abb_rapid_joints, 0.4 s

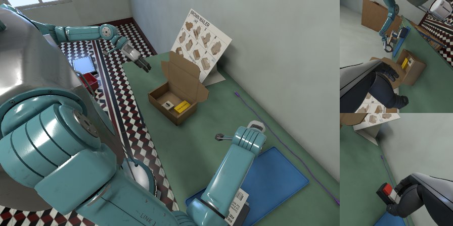R joints 17 45 -11 100 35 -53 0, 536 -387 907, 22 -15 -96, 95 26 18, 30, tips 15 24 124, 21 68 125, 4 68 125. L joints 23 61 -32 116 88 -44 -65, 436 211 947, 42 -15 -90, -8 98 -20, 55, tips 15 -12 124, 21 -82 125, 4 -82 125. Torso joints 355. Base. Camera 121 -430 1467, 36 49 -79, 78 -62 -2
T_ROB_R: MoveAbsJ [16.8,44.9,-10.8,99.9,35.2,-53.5,-0.4], vmax, fine, tool0;
T_ROB_R: g_MoveTo 29.7;
T_ROB_R: Set_thumb [15.3,23.5,124.2];
T_ROB_R: Set_index [20.9,68.0,125.1];
T_ROB_R: Set_middle [3.8,68.5,125.4];
T_ROB_L: MoveAbsJ [23.3,61.0,-32.5,115.9,88.0,-44.3,-64.7], vmax, fine, tool0;
T_ROB_L: g_MoveTo 54.7;
T_ROB_L: Set_thumb [14.7,-12.0,123.9];
T_ROB_L: Set_index [21.3,-81.8,125.2];
T_ROB_L: Set_middle [4.1,-81.6,125.5];
Set_torso [355.2];
Set_base [0.0,0.0,0.0];

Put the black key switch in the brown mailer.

T_ROB_R: MoveAbsJ [17.7,45.1,-18.1,105.6,44.1,-50.5,-11.3], vmax, fine, tool0;
T_ROB_R: g_MoveTo 14.7;
T_ROB_R: Set_thumb [15.4,33.6,122.2];
T_ROB_R: Set_index [20.8,62.5,124.0];
T_ROB_R: Set_middle [4.0,64.3,124.3];
T_ROB_L: g_MoveTo 54.9;
T_ROB_L: Set_thumb [14.7,-11.8,123.9];
T_ROB_L: Set_index [21.2,-82.2,125.1];
T_ROB_L: Set_middle [4.1,-82.1,125.4];
Set_base [-0.1,0.0,0.0];
